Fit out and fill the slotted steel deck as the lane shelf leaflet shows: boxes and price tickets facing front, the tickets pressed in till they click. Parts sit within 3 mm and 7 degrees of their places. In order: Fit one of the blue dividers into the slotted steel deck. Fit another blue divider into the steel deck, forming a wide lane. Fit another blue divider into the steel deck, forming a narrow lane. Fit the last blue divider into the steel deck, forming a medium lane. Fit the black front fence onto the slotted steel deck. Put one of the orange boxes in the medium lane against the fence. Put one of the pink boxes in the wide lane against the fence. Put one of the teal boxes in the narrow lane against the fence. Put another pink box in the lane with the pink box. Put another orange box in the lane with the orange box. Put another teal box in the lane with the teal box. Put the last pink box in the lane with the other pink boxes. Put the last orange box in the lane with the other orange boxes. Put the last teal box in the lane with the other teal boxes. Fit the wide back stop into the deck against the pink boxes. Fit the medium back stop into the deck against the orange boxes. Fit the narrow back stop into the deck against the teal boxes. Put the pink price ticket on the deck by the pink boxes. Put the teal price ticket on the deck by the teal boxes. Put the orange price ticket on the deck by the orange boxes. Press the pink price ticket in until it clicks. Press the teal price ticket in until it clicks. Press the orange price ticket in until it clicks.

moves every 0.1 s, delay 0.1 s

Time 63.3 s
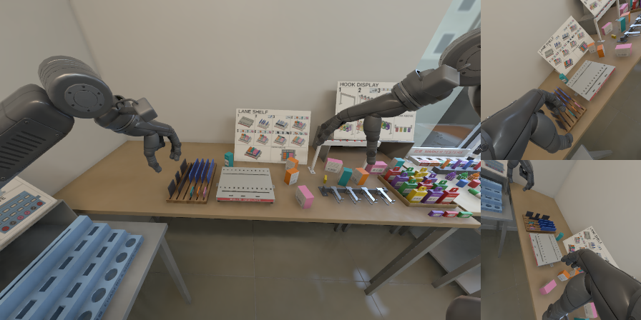C534 R567558333501600501429500570096t515488623i521606624m504606625r487607622l472604602e630558274 L449570337500600500454500411038t515481624i524430626m506427625r490460566l478461560e387562267 E482531

R515556478499480500500 L467557489500536499500t500490500i500506500m500505500
R513550481500482500500 L467558489500536500500t500491500m500505500
R509536486500487500500 L468555490500534500500t500496500m500504500
R505522491500492500500 L472549490500530500500i500502500m500501500
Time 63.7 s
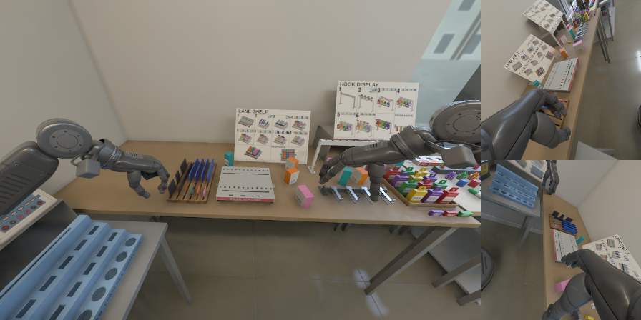C534 R572579325500600500413500549096t515488623i521606624m504606625r487607622l472604602e634564258 L437593333500600500417500443019t515470624i524437626m506435626r490460566l478461560e382577259 E482531

R502509496 L480535493500522500500t500492497i499505498m500505498r500500499l501500499
R500502498500499500500 L487521496500514500500t500498500i500500499m500501500r500500501l501500500
L494509498500507500500i500499500
Lr500500501
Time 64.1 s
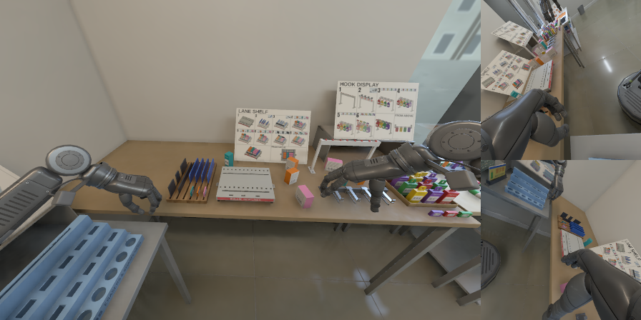C534 R574583324500600500411500545096t515488623i521606624m504606625r487607622l472604602e635565256 L430605330500600500406500467010t515465623i523441624m506439624r490460565l479461559e382581257 E482531

L499499499
hold
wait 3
R498498499 L498499499
hold
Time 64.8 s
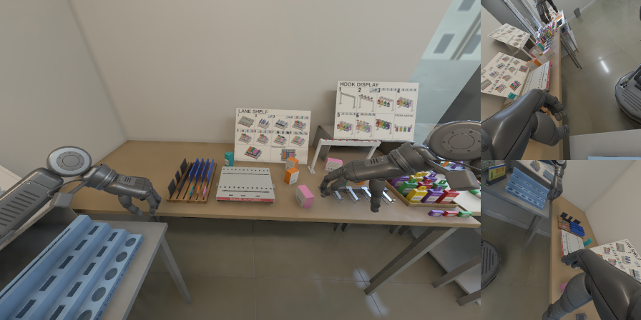C534 R574583324500600500411500545096t515488623i521606624m504606625r487607622l472604602e634565256 L430606330500600500405500469015t515468624i524438625m506438625r490460566l479461560e382581257 E482531

hold
hold
L499499500 B501500499
B508499493
B520498484
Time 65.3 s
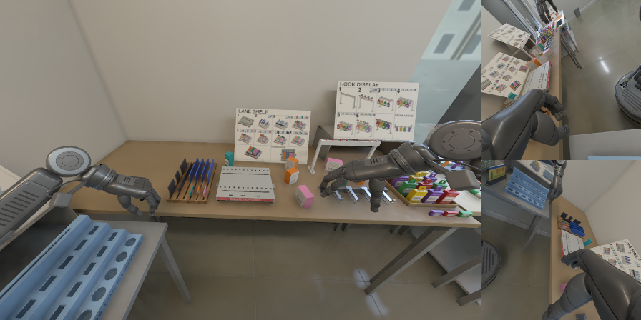C534 R573583324500600500411500545096t515488623i521606624m504606625r487607622l472604602e634565257 L429606330500600500405500469015t515468624i524438625m506438625r490460566l479461560e382581259 E482531

B533497473
B544496464
B553495457
B559494453
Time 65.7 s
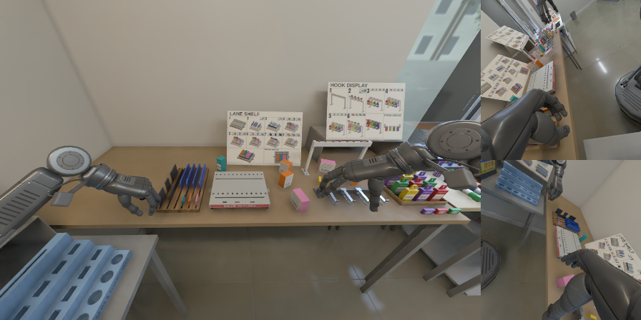C534 R573583325500600500411500545096t515488623i521606624m504606625r487607622l472604602e634565258 L429606331500600500405500469015t515468624i524438625m506438625r490460566l479461560e382582259 E482531

B562493449
B562493449
R501499499 B560494451
B554494455
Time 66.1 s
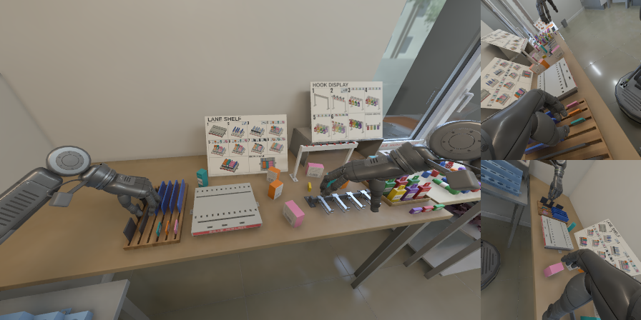C534 R573583323501600500411500545096t515488623i521606624m504606625r487607622l472604602e635565256 L429606330501600500405500469015t515468624i524438625m506438625r490460566l479461560e382581257 E482531

B546495461
B536496470
B525498480
B512499491
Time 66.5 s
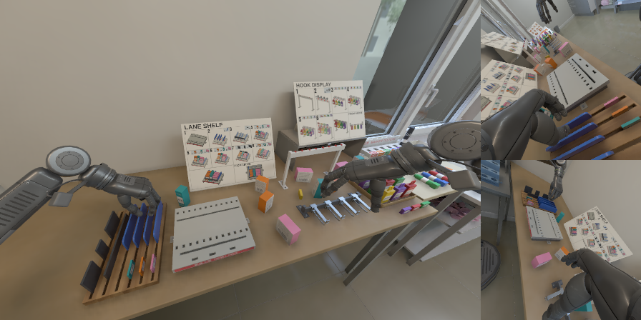C534 R574583323500600500411500545096t515488623i521606624m504606625r487607622l472604602e635565254 L430606329500600499405500469015t515468624i524438625m506438625r490460566l479461560e382581255 E482531

L499498496
hold
hold
hold
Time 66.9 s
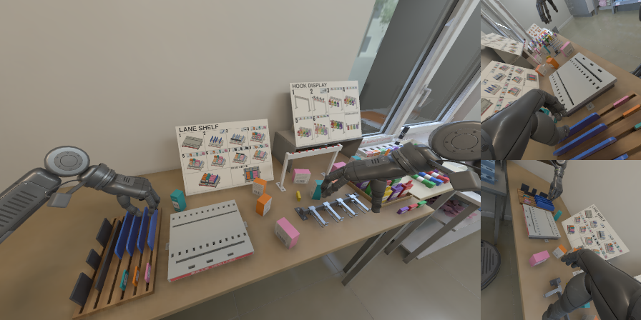C534 R573583323500600500411500545096t515488623i521606624m504606625r487607622l472604602e635565256 L429605330500600500405500469015t515468624i524438625m506438625r490460566l479461560e382581257 E482531

hold
hold
hold
hold
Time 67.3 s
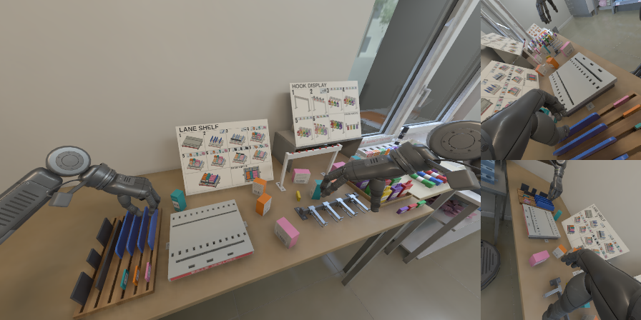C534 R573583324500600500411500545096t515488623i521606624m504606625r487607622l472604602e634565256 L429606330500600500405500469015t515468624i524438625m506438625r490460566l479461560e382581257 E482531

L499506501
L499513505
L499517507
L499515506501501500500
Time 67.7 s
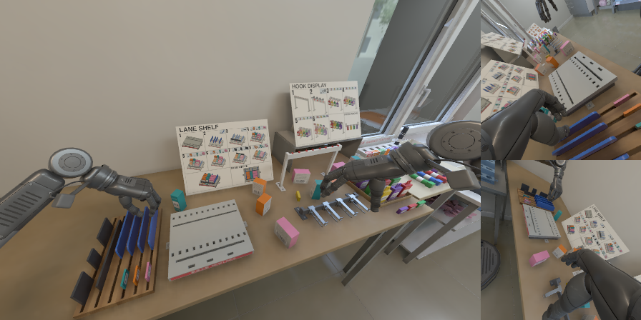C534 R573583324500600500411500545096t515488623i521606624m504606625r487607622l472604602e634565256 L429609331500600500405500469015t515468624i524438625m506438625r490460566l479461560e383583258 E482531

L499510503
hold
hold
hold
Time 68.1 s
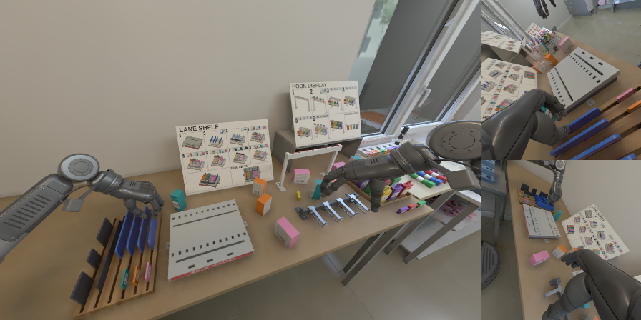C534 R573583324500600500411500545096t515488623i521606624m504606625r487607622l472604602e634565256 L429612333500600500405500470015t515468624i524438625m506438625r490460566l479461560e383584258 E482531

L499504500499500501500
L499510500
L499516499
L499518499500499500500
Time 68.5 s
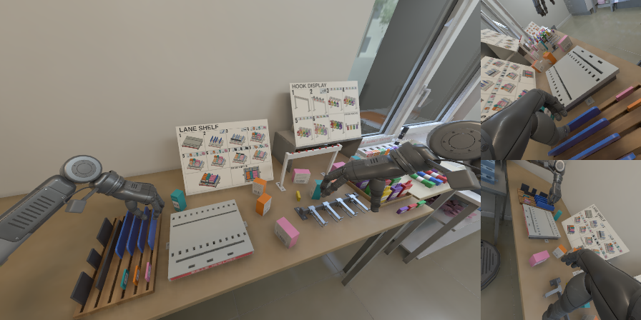C534 R573583324500600500411500545096t515488623i521606624m504606625r487607622l472604602e634565256 L429615333499600499405499470015t515468624i524438625m506438625r490460566l479461560e384585258 E482531

L499516499
L499511499t500497500i500503500m500503500
L499506499t500494500i500505500m500505500
Li500505500m500505500
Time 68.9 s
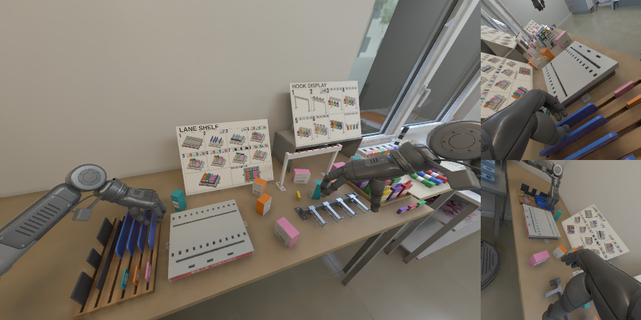C534 R573583324500600500411500545096t515488623i521606624m504606625r487607622l472604602e634565256 L429621333499600499405499469012t515467625i524440625m506440626r490460566l479461560e384588257 E482531

Lt500495500i500505500m500505500
L499499500t500495500i500505500m500505500
Lt500497500i500506500m500506500
Lt500495498i499502499m500502498
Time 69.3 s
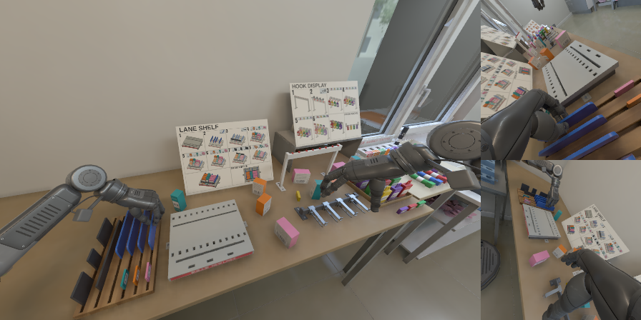C534 R573583324500600500411500545096t515488623i521606624m504606625r487607622l472604602e634565256 L429621333499600499405499469002t515462625i524445626m506445626r490460566l479461560e384588257 E482531

Lt501487495i498505498m500505497r500500497l500500498
Lt502478491i498507496m500508495l500500497
Lt502478491i498510496m499510495r500500497
Li498511495m499511494r500500497l501500497
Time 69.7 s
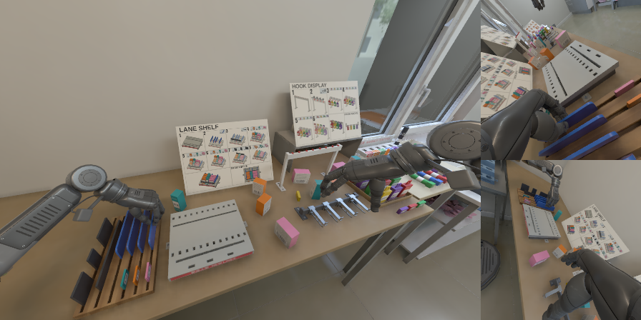C534 R573583324500600500411500545096t515488623i521606624m504606625r487607622l472604602e634565256 L429621333499600499405499469000t515460624i524446626m507445625r490460564l479461558e384588257 E482531

Lr500500497
Lr500500497l501499498
L499495499m499510495r500500497l500500498
L499490499
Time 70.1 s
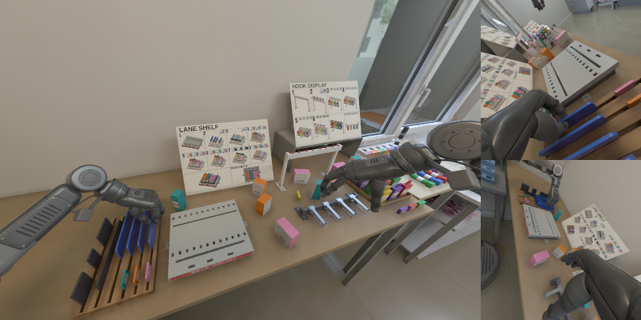C534 R573583324500600500411500545096t515488623i521606624m504606625r487607622l472604602e634565256 L429621333499600499405499469000t515461624i524446625m507446625r491460561l479460555e384588257 E482531

L500481496r500499497l500500498
L502474490
L508467478
L516464469t503479491r499499499l500499499e487487488
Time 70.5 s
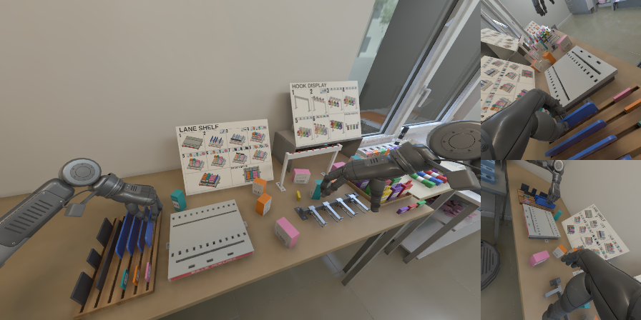C534 R573583323500600500411500545096t515488623i521606624m504606625r487607622l472604602e634565256 L430613330499600499405499469000t515461624i524446625m506446625r491459558l479460553e383586256 E482531

L531471475
L544482489
L557492505r500499499l500499499
L563498515
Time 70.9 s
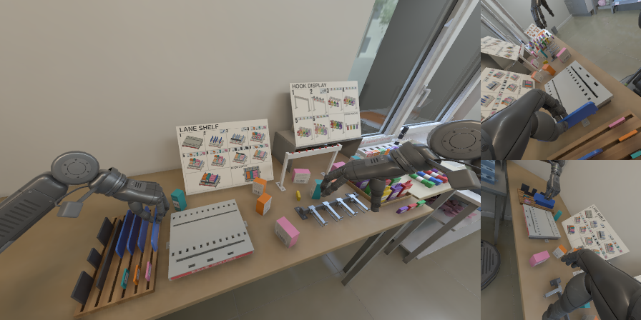C534 R573583324500600500411500545096t515488623i521606624m504606625r487607622l472604602e635565257 L446603324499600500405499469000t515460624i524446625m506446625r490458557l478459552e384582259 E482531

L566502519
L565502519
L564503518e541497535
L563504518e543496532
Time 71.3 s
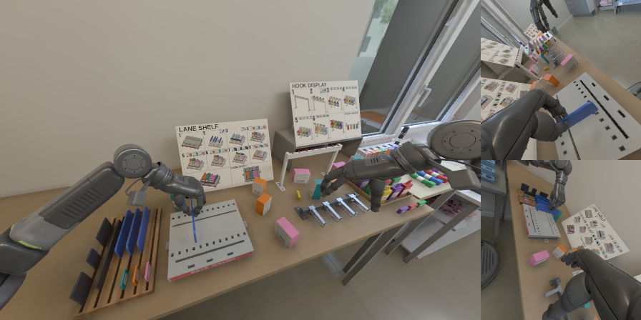C534 R573583323500600500411500545096t515488623i521606624m504606625r487607622l472604602e634565256 L469604330499600499405499469000t515460624i524446625m506446625r490458556l478458551e395582271 E482531

L561506518501500499500e545497529
L555508516
L539509511
L523509506
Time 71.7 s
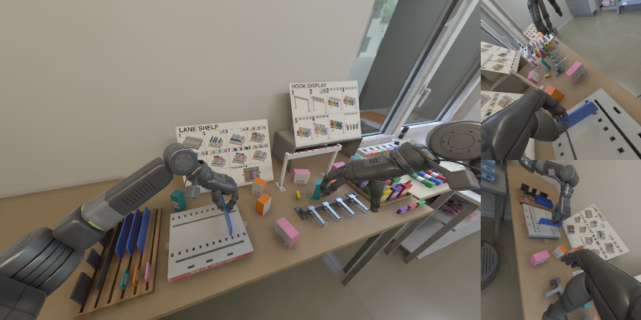C534 R573583323500600500411500545096t515488623i521606624m504606625r487607622l472604602e634565256 L493607337499600499405499469000t515460624i524446625m506446625r490458556l478458551e412582283 E482531

L508506502
L501502501
hold
hold
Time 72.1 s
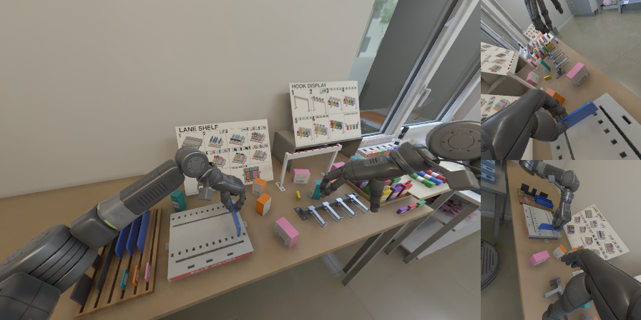C534 R573583323500600500411500545096t515488623i521606624m504606625r487607622l472604602e634565256 L496609338500600499405499469000t515460624i524446625m506446625r490458556l478458551e417583285 E482531

L500499499
hold
hold
L500499499
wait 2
L498503499501500498500
